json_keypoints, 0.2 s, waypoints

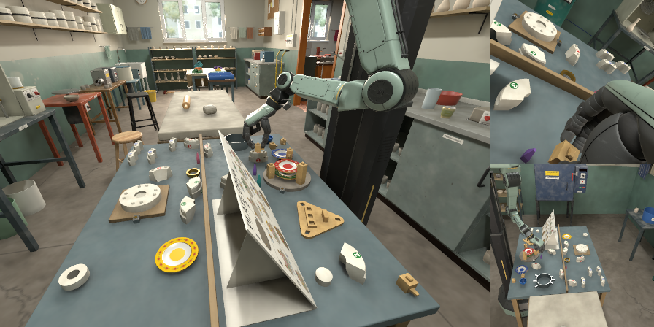R 237 -154 131, -5 2 -100, 93 -36 -5, 21, tips 20 33 149, 30 73 150, 8 72 150, -14 51 68. Base. Camera 531 633 501, -26 -84 -48, -95 30 -1
{"arm": {"points": [242.7, -156.4, 251.3, 217.8, -146.6, 132.5, 255.9, -161.5, 130.4], "thumb": [19.6, 32.6, 148.7], "index": [30.1, 73.2, 149.6], "middle": [8.0, 72.2, 150.1], "ring": [-13.6, 51.3, 67.8]}, "base": [0.0, 0.0, 0.000]}

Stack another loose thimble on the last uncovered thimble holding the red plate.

{"arm": {"points": [223.3, -100.8, 251.2, 204.1, -97.0, 132.1, 230.1, -102.1, 130.7], "thumb": [19.6, 49.6, 143.7], "index": [29.0, 65.0, 147.0], "middle": [7.4, 63.1, 146.6], "ring": [-13.5, 50.5, 68.3]}}
